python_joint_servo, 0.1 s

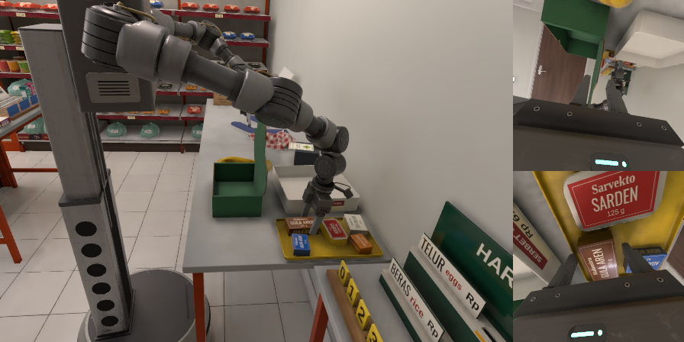R joints 73 12 -121 38 -62 21 -51, 579 -272 33, -17 2 -98, -11 -99 0, 82. L joints 83 45 -122 92 -10 40 52, 499 167 215, -13 -86 -49, 99 -15 0, 30. Torso joints 899. Base. Camera 182 -997 635, 25 85 -47, 97 -25 5
right.servo_j([1.268, 0.210, -2.107, 0.672, -1.090, 0.358, -0.883])
right.gripper.move(0.082)
left.servo_j([1.455, 0.789, -2.133, 1.598, -0.167, 0.703, 0.902])
left.gripper.move(0.030)
torso.move(0.899)
base.move(0.000, 0.000, 0.000)

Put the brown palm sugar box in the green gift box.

right.servo_j([1.268, 0.208, -2.112, 0.670, -1.089, 0.360, -0.890])
right.gripper.move(0.054)
